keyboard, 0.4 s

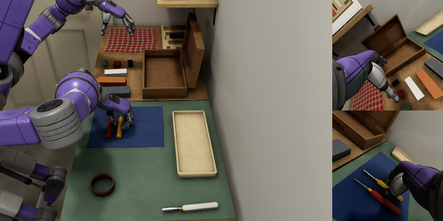R -149 767 807, 0 100 0, 99 0 13, 11, tips 15 32 124, 20 58 126, 4 58 125, -12 55 122. L -189 602 1160, 0 100 0, -100 0 -3, 96, tips 15 12 123, 21 -106 124, 4 -106 125, -13 -107 122. Base. Camera 1634, 1 66 75, 100 -2 0

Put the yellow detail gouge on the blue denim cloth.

R> r11 x2 thumb 1 -16 5 index 0 11 4 middle 0 3 1 ring 0 5 2 L> d10 f20 s41 k1 e2 x13 thumb 0 -11 1 index 0 11 1 middle 0 12 0 ring 0 13 0
